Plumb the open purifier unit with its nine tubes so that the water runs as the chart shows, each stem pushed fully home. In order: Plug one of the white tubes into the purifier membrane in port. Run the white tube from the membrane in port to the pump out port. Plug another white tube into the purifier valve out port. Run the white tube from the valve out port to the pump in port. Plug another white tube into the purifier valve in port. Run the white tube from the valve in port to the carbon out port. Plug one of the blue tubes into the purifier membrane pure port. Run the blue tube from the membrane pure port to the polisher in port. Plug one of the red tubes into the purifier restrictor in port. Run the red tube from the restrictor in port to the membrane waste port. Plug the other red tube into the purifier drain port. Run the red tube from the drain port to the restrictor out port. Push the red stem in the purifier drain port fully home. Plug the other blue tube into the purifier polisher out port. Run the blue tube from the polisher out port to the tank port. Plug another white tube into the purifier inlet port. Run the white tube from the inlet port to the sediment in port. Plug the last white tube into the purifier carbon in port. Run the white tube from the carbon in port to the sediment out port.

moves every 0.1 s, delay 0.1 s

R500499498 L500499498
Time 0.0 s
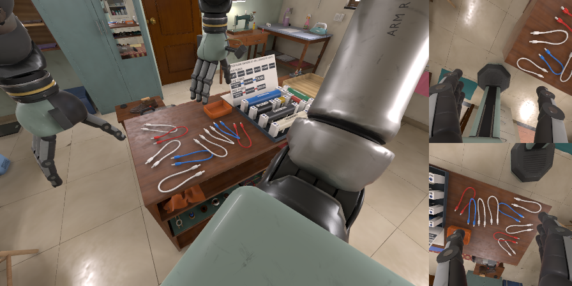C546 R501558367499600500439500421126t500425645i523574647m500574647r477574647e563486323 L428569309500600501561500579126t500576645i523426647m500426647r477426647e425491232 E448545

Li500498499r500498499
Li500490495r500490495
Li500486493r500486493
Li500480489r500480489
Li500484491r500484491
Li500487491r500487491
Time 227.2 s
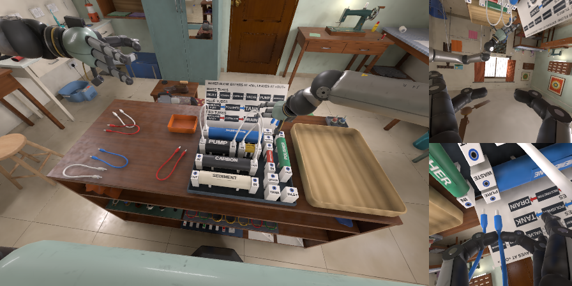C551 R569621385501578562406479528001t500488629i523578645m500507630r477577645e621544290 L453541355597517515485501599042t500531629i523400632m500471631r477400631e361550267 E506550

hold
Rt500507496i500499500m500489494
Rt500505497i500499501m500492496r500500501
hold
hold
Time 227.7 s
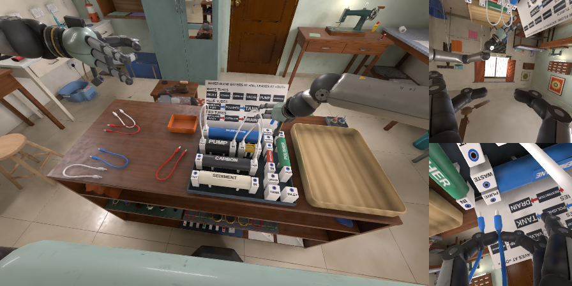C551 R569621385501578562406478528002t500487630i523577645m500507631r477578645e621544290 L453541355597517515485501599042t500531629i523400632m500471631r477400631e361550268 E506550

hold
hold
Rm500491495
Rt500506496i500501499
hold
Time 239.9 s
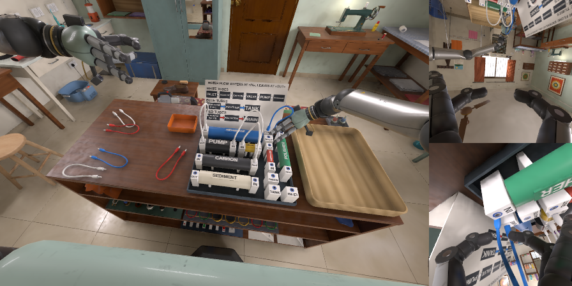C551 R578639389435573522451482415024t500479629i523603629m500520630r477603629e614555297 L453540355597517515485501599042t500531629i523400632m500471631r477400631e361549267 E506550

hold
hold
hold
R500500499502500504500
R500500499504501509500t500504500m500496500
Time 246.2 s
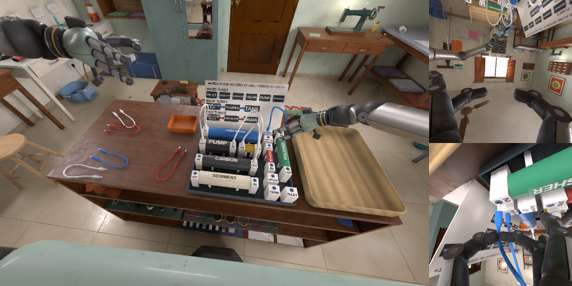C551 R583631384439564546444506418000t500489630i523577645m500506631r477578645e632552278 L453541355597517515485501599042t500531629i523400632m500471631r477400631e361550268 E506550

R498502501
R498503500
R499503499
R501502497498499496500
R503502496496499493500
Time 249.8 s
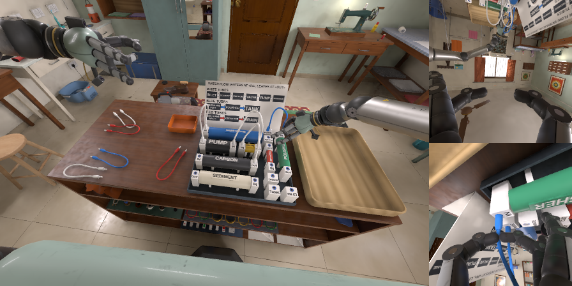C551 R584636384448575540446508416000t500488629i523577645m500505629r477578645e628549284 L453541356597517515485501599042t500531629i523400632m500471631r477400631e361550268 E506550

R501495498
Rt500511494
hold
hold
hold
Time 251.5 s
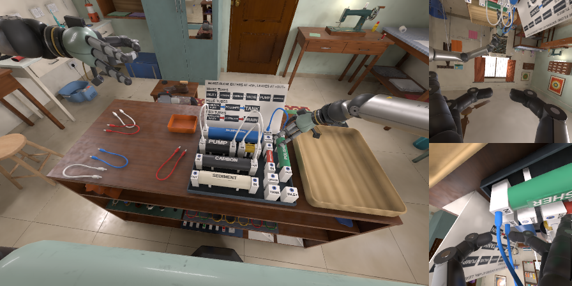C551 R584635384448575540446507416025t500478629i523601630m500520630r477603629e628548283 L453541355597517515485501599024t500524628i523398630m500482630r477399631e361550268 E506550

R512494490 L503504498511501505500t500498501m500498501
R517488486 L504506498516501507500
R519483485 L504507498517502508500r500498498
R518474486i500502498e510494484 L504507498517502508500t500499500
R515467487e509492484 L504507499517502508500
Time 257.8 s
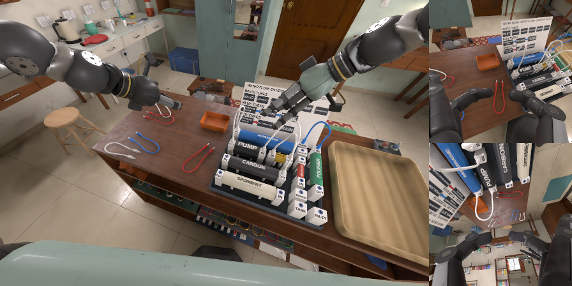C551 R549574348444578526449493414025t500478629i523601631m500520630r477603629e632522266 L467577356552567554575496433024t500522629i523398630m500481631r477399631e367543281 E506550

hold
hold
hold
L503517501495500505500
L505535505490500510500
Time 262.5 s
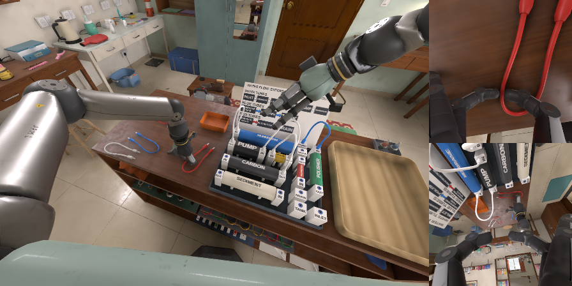C551 R549574348444578526449493414025t500478629i523601631m500520630r477603629e633522266 L466664356499600500579500439003t500513629i523398630m500492630r477399631e413555321 E506550

L499497498t500496500m500504500
L499497498t500495500m500505500
Lt500495500m500506500r500498498
Lt500499499m500502499
Lt500495496i500501500m500508495r500499499
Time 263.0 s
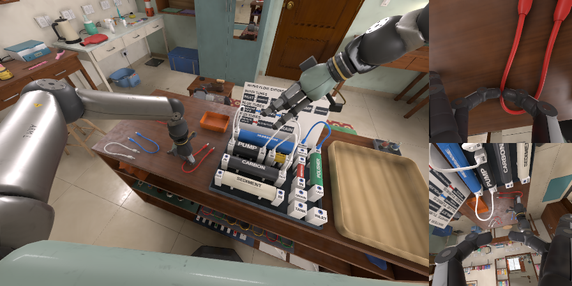C551 R549574348444578526449493414025t500478629i523601631m500520630r477603629e633522266 L465663355500600500579500439001t500512631i523398630m500493633r477400631e412555321 E506550

Lt500491494i500504503m500512491r500502502
Lt500490493i500507506m500515490r500505504
Lt500490494i500506505r500507506
L499499499i500506505r500507506
L499500499i500506505r500507505
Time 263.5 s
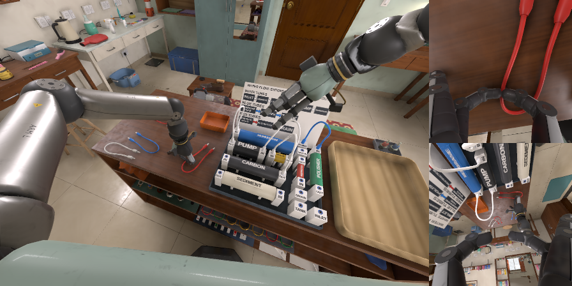C551 R549574348444578526449493414025t500478629i523601631m500520630r477603629e633522266 L465663356499600500579501439000t500511630i523404635m500495631r477405635e412554321 E506550

hold
Li500506504r500506504
Lr500506504
Lr500506504
Lr500506504
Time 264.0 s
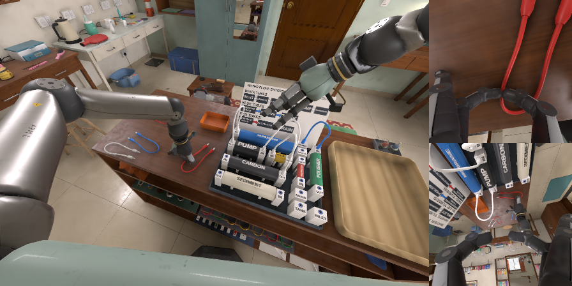C551 R549574348444578526449493414025t500478629i523601631m500520630r477603629e633522266 L465663356498600501579502439000t500511630i523408638m500495631r477408638e412554321 E506550

Lr500506504
L500499498
L500492498
L500484498
L499476499500500498500
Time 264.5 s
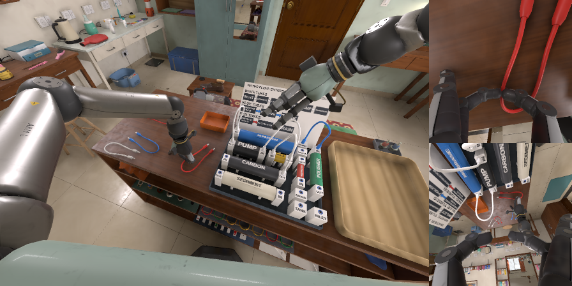C551 R549574348444578526449493414025t500478629i523601631m500520630r477603629e633522265 L465658355499600500579501438000t500511630i523415642m500495631r477413641e411552320 E506550

L499467499501500497500
L498459499503500495500
L498454499505499494500
L498452499506498493500r500501500
L498454500505495492500e475481483
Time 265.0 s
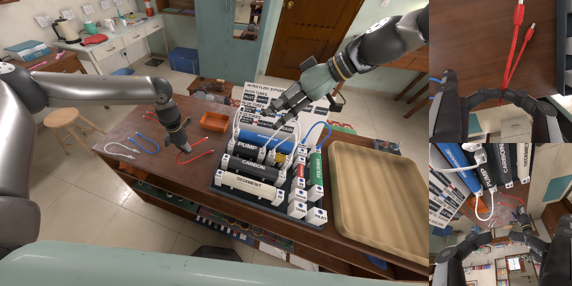C551 R549574348444578526449493414025t500478629i523601631m500520630r477603629e633522266 L465635356510599509580498440000t500511630i523415642m500495631r477415642e400542314 E506550

L498460500504491491500r500501501e477485483
L499466499503488492500r500504502
L499472499501485493500r500503502
L499475499500483492500r500500499
L499475499500483492500r500500499
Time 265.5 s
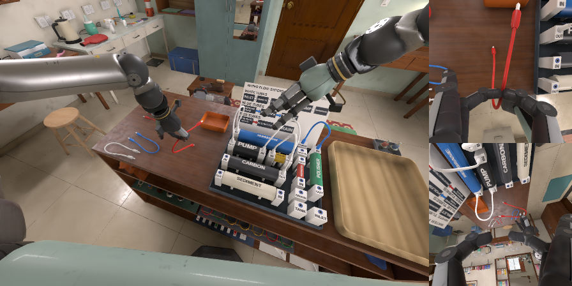C551 R549574348444578526449493414025t500478629i523601631m500520630r477603629e633522266 L464618356521596517592486464000t500511631i523415642m500495631r477417643e389537306 E506550

L499475499501483493500
L500475499501483493500r500504502
L500476499500483493500r500505502
L499476499499483492500
L500478499499484492500
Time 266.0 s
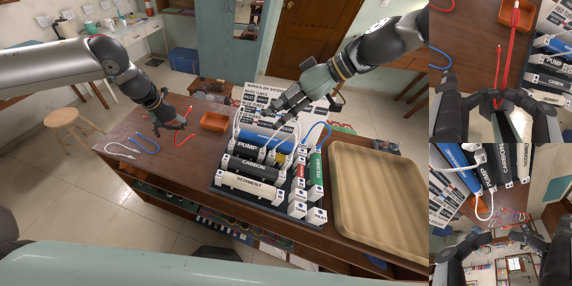C551 R549574348444578526449493414025t500478629i523601631m500520630r477603629e633522266 L464605356528593525596473495000t500511631i523415642m500495631r477422645e383535300 E506550

L499480499498484492500m500513492
L500481499497484491500
L500482499497485490500
L500483499497486490500
L500484499496486490500
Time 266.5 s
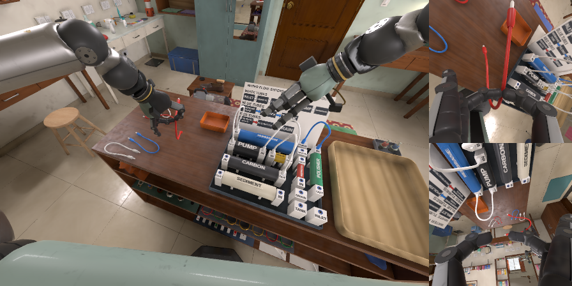C551 R549574348444578526449493414025t500478629i523601631m500520630r477603629e633522266 L464596356535589529588458521000t500511631i523415643m500495631r477423645e378536295 E506550

L501484499496485489500e493499491
L501484499496485489500
L500483499496486490500
L500483499496486490500
L501484499497485490500
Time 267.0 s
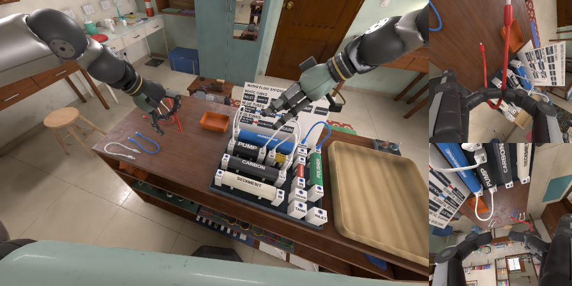C551 R549574348444578526449493414025t500478629i523601631m500520630r477603629e633522266 L465587357544583535566444549000t500511631i523415643m500495631r477422645e374536290 E506550

L501484499496485490500
L501483499496486489500
L501483499496486489500
L502484499495487489500
L503484499493489488500
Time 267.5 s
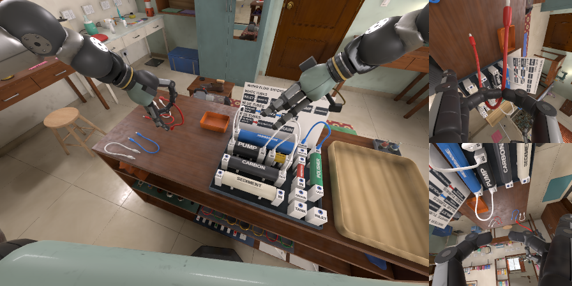C551 R549574348444578526449493414025t500478629i523601631m500520630r477603629e633522266 L466579357550577540541438567000t500511631i523415643m500495631r477422645e371537286 E506550

L504484499492491487500
L504484500492491486500
L505484500492492485500m500515490
L505484500492492486500
L505484500491492486500
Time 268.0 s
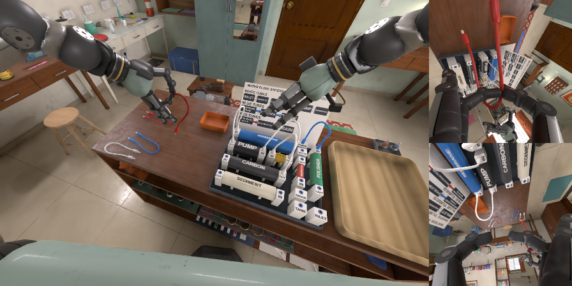C551 R549574348444578526449493414025t500478629i523601631m500520630r477603629e633522266 L469570357563568539512442581000t500511631i523415643m500493632r477422645e368540282 E506550

L505484499491492485500
L505484499492492485500
L505483499492492485500
L505484499491493486500
L506484499491493486500
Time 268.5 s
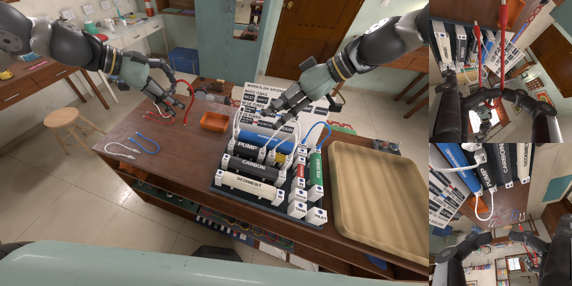C551 R549574348444578526449493414025t500478629i523601631m500520630r477603629e633522266 L472561358575554539483459590000t500511631i523415643m500493632r477422645e366543279 E506550

L508486500492495486500e497503496
L511488500492498485500e499502498
R492499500500499501500 L514490501491501485500e502504504
R471499503499497502500 L518493501491504486500
R452499506498495502500 L520494502491506485500
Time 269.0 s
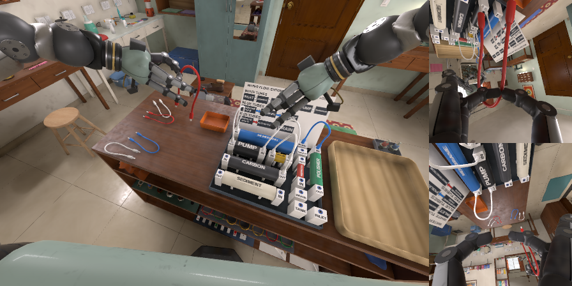C551 R541573350442578524452491413025t500478629i523601631m500520630r477603629e630521270 L480555359588537530475481595000t500511631i523415643m500493632r477422645e366544280 E506550

R445499507498495503500 L520495503491507485500
R446499507498495504500e472494532 L520495503491507485500
R447498505499494504500e470494531 L521494501492507485500
R456498503499495503500 L518495500493506487500
R477498501 L510497499496504493500
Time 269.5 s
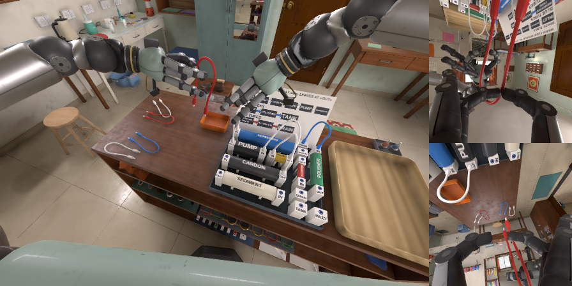C551 R515573353436576515461486409025t500478629i523601631m500520630r477603629e616518286 L490553360597518515484500599000t500511631i523415643m500493632r477422645e371550287 E506550

hold
hold
R502499498 L502499497
hold
hold
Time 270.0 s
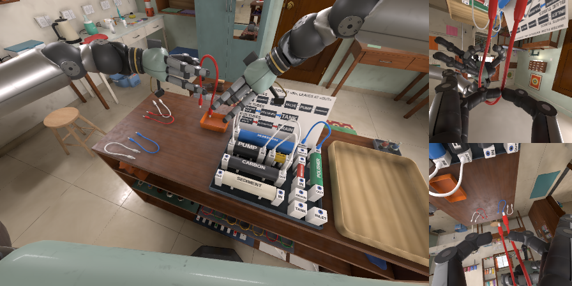C551 R514573353436575515461485409025t500478629i523601631m500520630r477603629e615518287 L491552360598517514485502599000t500511631i523415643m500493632r477422645e371550288 E506550

R501500500 L501500500
L502499499
hold
hold
hold
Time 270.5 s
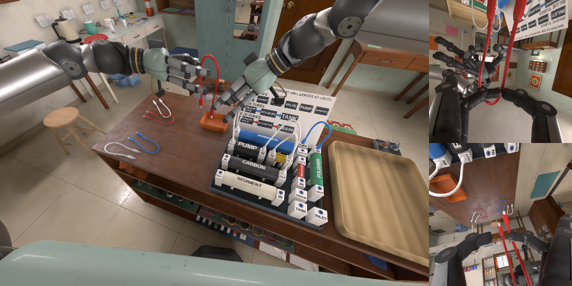C551 R514573353436575515461485409025t500478629i523601631m500520630r477603629e615518287 L491552360598517514486502599000t500511631i523415643m500493632r477422645e371550288 E506550

hold
hold
R496503500502493500500
R492506500503485500500
R490507500503483499500
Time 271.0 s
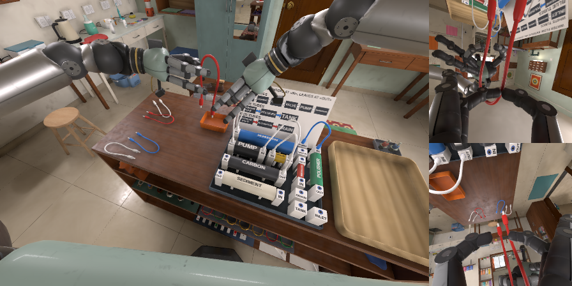C551 R511575354434575508474488404025t500478629i523601631m500520630r477603629e612518289 L491552360598517514485502599000t500511631i523415642m500493632r477422645e371550288 E506550

R490507500503483499500
R489506500503483500500
R490506500503483500500
R490506500503484500500 L501499498
R489506500503486499500
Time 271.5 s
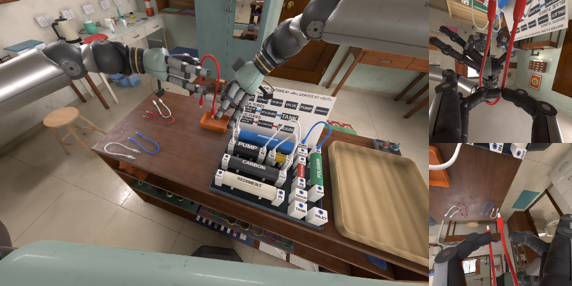C551 R505579354435576492505494400025t500478629i523601631m500520630r477603629e603518296 L491552360598517514485502599000t500511631i523415642m500493632r477422645e371550288 E506550

R488505499502490499500
R487504498501493500500
R485503496501496500500
R485502496
R491501497
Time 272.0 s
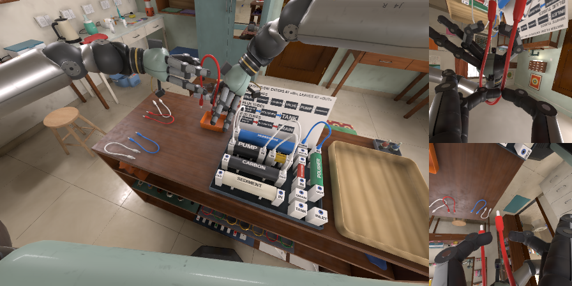C551 R498581353437576488514496401025t500478629i523601631m500520630r477603629e595517300 L491552360598517514485502599000t500511631i523415642m500493632r477422645e371550288 E506550

hold
hold
hold
hold
R501499498
R501499497
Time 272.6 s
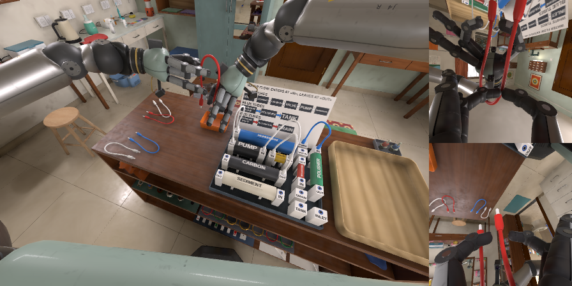C551 R497581353437576488514496401025t500478629i523601631m500520630r477603629e594517300 L491552360598517514486502599000t500511631i523415642m500493632r477422645e371550288 E506550

hold
hold
hold
R506497499t500504500i500502498m500497500
R510497498t500505500m500495500e503496497
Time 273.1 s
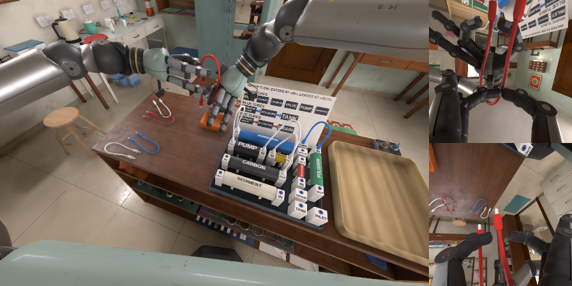C551 R499580353437576488514496401022t500479629i523601631m500519630r477603629e595517300 L491552360598517514485502599000t500511631i523415642m500493632r477422645e372550288 E506550

R508498498
Rt500504500m500495500
Rt500503500m500495500
Rt500503500m500495500
Rt500503500m500495500
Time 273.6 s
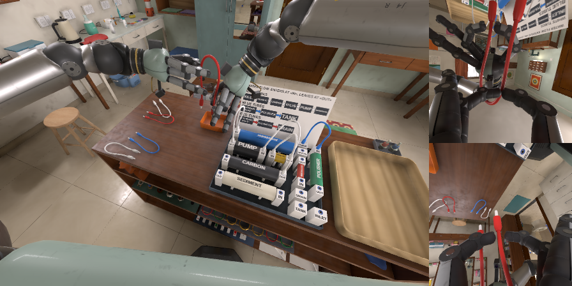C551 R500581353437576488514496401011t500484629i523600631m500512630r477603629e596516299 L491553360598517514485502599000t500511631i523415642m500493632r477422645e371550288 E506550

Rt500504500m500495500
Rt500504500m500495500
Rt500504499m500495500
Rt500505499m500495500
Rt500505499m500494499
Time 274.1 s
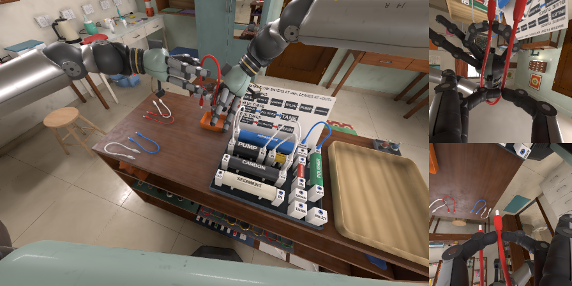C551 R500581353437576488514496401003t500487630i523600631m500508632r477603629e596516299 L491553360598517514485502599000t500511631i523415642m500493632r477422645e371550288 E506550

Rt500503497i500502498m500495497r500499501
Rt500507495i500499501m500489493r500496504
R502499498499500499500t500511493i500496503m500484489r500494505 L500499498i500496497
R508498495496500493500t500512493i500493505m500484489r500494505 L494498498t500497496i500492494m500506494r500493497
R512498494494500488500t500511493i500493506m500484490r500494505 L488497497t500509499i500486490m500490498r500486493
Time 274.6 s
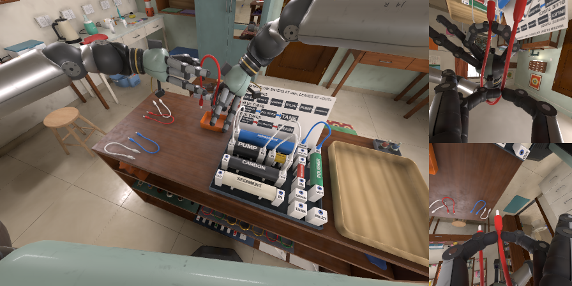C551 R502580352442580484514491401002t500488630i523595635m500507631r477597634e594515299 L489552359598517514486502599001t500511630i523413642m500493632r477419644e370550287 E506550

R508499495496500491500t500510494i500493505m500485491r500494505 L481496495t500518500i500487491m500479499r500482489
Rt500507496i500493504m500489494r500493505 L477495495t500520499m500477499
Rt500506497i500493504m500492496r500493505 L475494495t500515499m500484500r500487491
R502499498i500493504 L473493495t500508499i500495495m500493500r500492494
Ri500493504r500496503 L470492495t500503500i500495496r500494496
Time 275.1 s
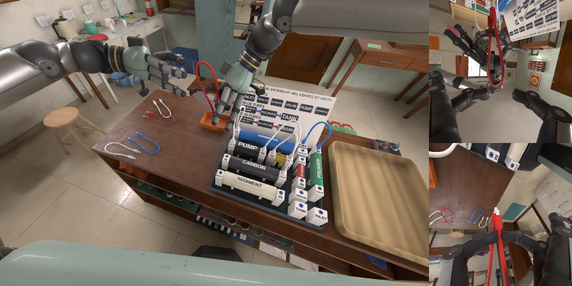C551 R503581351446582482513488402002t500488630i523586641m500507631r477589640e590511299 L477550357598517514485502599041t500530629i523402633m500472630r477400631e366550279 E506550

Ri500493504r500498501 L467491496r500497498
Rr500499500 L465488497
Rr500501499 L465486497
R501499499r500498501 L465485498
Rr500495502 L467484498
